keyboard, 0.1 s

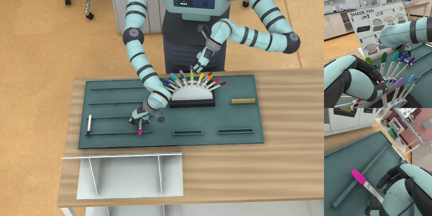R -187 1588 1027, -1 100 0, -100 -1 -1, 10, tips 15 23 91, 15 55 92, 5 37 62. L 45 1421 1194, -58 81 12, 15 -4 99, 0, tips 14 -35 103, 18 -47 102, 3 -45 101. Base. Camera 1605, -5 82 57, 100 6 0

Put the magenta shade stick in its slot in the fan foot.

R> x7 L> f3
